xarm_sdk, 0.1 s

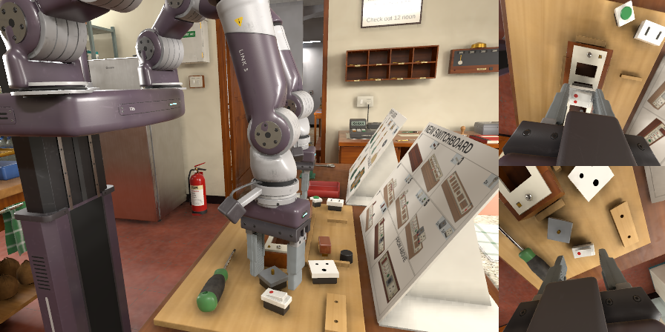R 465 -223 78, -1 0 -100, 94 -33 -1, 58. L 451 110 94, -3 8 -100, 100 -1 -4, 43. Base. Camera 551 -662 363, -26 93 -24, 96 26 -3
right.set_servo_cartesian([464.7, -223.0, 77.6, -179.5, 0.3, 70.9])
right.set_gripper_position(521)
left.set_servo_cartesian([450.9, 109.6, 94.3, -178.0, -4.3, 89.2])
left.set_gripper_position(385)
base.move(0.0, 0.0, 0.0)

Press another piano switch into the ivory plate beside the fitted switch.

right.set_servo_cartesian([464.4, -223.0, 77.7, -179.5, 0.3, 70.9])
left.set_servo_cartesian([450.8, 109.4, 94.9, -178.0, -4.3, 89.1])
left.set_gripper_position(296)
base.move(-0.1, 0.1, 0.0)
